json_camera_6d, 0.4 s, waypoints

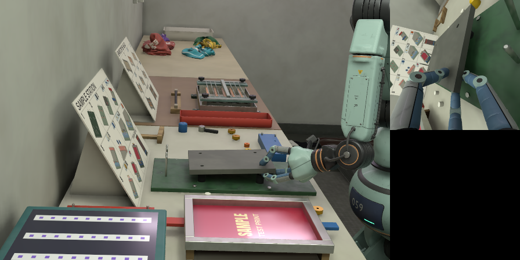R 194 110 1379, -75 21 63, 30 95 5, 8, tips 0 -21 145, 5 5 147, -6 5 146. Base. Camera 561, 5 -95 -30
{"arm": {"position": [0.194, 0.110, 1.379], "rotation": [0.587, -0.225, 0.778, 0.302, 0.952, 0.048], "gripper": 0.008, "thumb": [0.000, -0.021, 0.145], "index": [0.005, 0.005, 0.147], "middle": [-0.006, 0.005, 0.146]}, "base": [0.000, 0.000, 0.000]}

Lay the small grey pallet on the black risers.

{"arm": {"position": [0.194, 0.110, 1.379], "rotation": [0.586, -0.225, 0.778, 0.303, 0.952, 0.047], "gripper": 0.008, "thumb": [0.000, -0.022, 0.145], "index": [0.008, 0.006, 0.146], "middle": [-0.009, 0.006, 0.146]}, "base": [0.000, 0.000, 0.000]}
